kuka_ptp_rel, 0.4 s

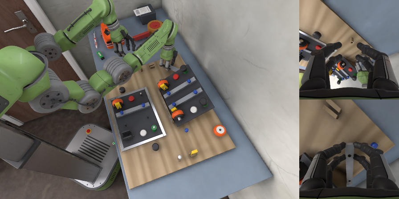R joints 22 30 52 19 44 -125 29, 604 -407 55, 0 0 -100, 99 -12 0, 15, tips 19 -14 145, 18 17 146, -18 16 146, -18 -15 145. L joints -36 33 61 17 61 -127 -100, 526 -203 167, -3 -31 -95, 100 -9 0, 37, tips 18 26 146, 18 -26 147, -18 -26 147, -18 26 147. Torso joints 620. Base. Camera -25 -656 856, 41 27 -87, 43 -90 -8

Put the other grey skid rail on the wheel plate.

R: PTP_REL {A1 4.86, A2 16.37, A3 -10.22, A4 -8.77, A5 6.88, A6 3.62, A7 6.95}
R: GRIP(0.0)
L: PTP_REL {A1 -0.01, A2 -0.09, A3 0.13, A4 0.01, A5 0.03, A6 -0.06, A7 0.05}
L: GRIP(36.5)
